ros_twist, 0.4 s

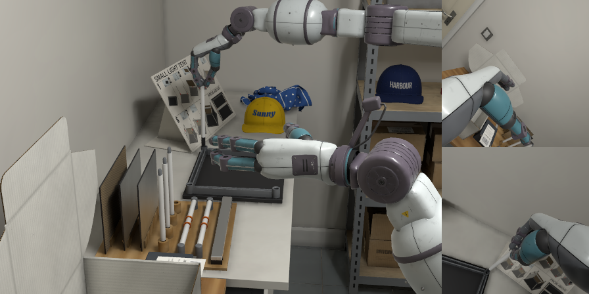R 718 -911 1057, 9 -7 -99, 95 -29 11, 0, tips 21 49 153, 33 69 155, 9 64 154. L 633 106 1259, 38 -92 -9, -92 -39 6, 119, tips 21 13 152, 30 -130 154, 6 -130 154. Base. Camera 723 1174 1685, -3 -92 -38, -100 3 -1

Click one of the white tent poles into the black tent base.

right_twist: {linear: {x: -0.002, y: -0.005, z: -0.043}, angular: {x: 0.00, y: 0.00, z: 0.00}}
right_gripper: {position: 0.001}
right_thumb: {thumb_x: 0.000, thumb_y: 0.000, thumb_z: 0.000}
right_index: {index_x: 0.000, index_y: 0.000, index_z: 0.000}
right_middle: {middle_x: 0.000, middle_y: 0.000, middle_z: 0.000}
left_twist: {linear: {x: 0.000, y: 0.000, z: 0.000}, angular: {x: 0.00, y: 0.00, z: 0.00}}
left_gripper: {position: 0.119}
left_thumb: {thumb_x: 0.000, thumb_y: 0.000, thumb_z: 0.000}
left_index: {index_x: 0.000, index_y: 0.000, index_z: 0.000}
left_middle: {middle_x: 0.000, middle_y: 0.000, middle_z: 0.000}
cmd_vel: {linear: {x: 0.000, y: 0.000}, angular: {z: 0.000}}
